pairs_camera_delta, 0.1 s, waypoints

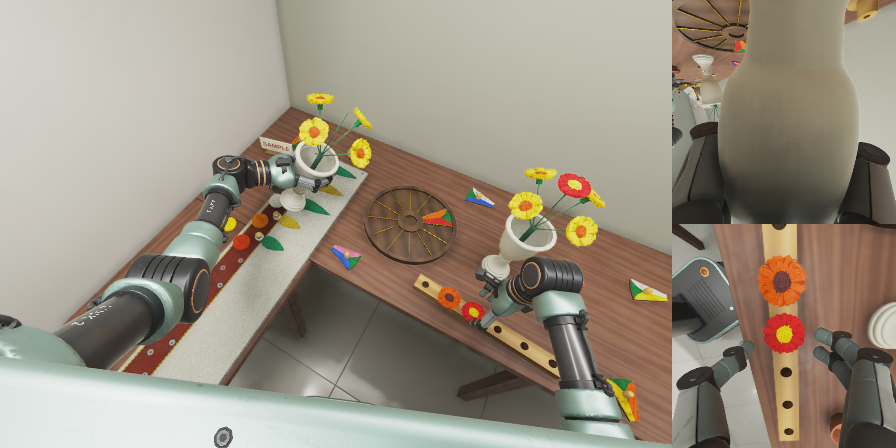R 349 204 767, -11 47 88, 59 -68 44, 66, tips 0 -42 146, 12 41 146, -12 41 147. L -25 -144 807, 91 -16 38, -30 -89 36, 42, tips 0 34 143, 12 -22 143, -12 -28 144. Base. Camera 823, 0 -55 -84

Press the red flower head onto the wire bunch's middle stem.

R: position x=-1 y=-2 z=+1 rotation rx=+0.3 ry=-0.7 rz=+0.4 grip=+1 thumb thumb_x=+0 thumb_y=+0 thumb_z=+0 index index_x=+0 index_y=+1 index_z=+0 middle middle_x=+0 middle_y=+0 middle_z=+0 | L: position x=+0 y=+0 z=+0 rotation rx=+0.2 ry=-0.2 rz=+0.9 grip=-15 thumb thumb_x=+0 thumb_y=-31 thumb_z=-9 index index_x=+0 index_y=+17 index_z=-5 middle middle_x=+0 middle_y=+24 middle_z=-6 | base forward=+0 left=+0 turn_left=+0.0
